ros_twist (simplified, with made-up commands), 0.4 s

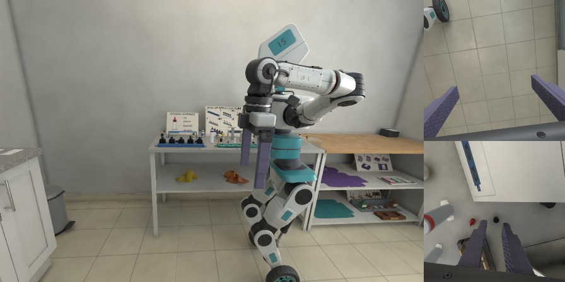R -52 -719 56, 0 0 -100, -40 -92 0, 27. L 386 600 244, 0 0 -100, 0 100 0, 128. Base. Camera 549 1080 469, -10 -96 -28, -99 10 4

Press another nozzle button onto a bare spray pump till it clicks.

right_twist: {linear: {x: 0.001, y: -0.009, z: -0.051}, angular: {x: 0.00, y: 0.00, z: 0.00}}
right_gripper: {position: 0.027}
left_twist: {linear: {x: 0.000, y: 0.000, z: 0.000}, angular: {x: 0.00, y: 0.00, z: 0.00}}
left_gripper: {position: 0.128}
cmd_vel: {linear: {x: 0.000, y: 0.000}, angular: {z: 0.000}}
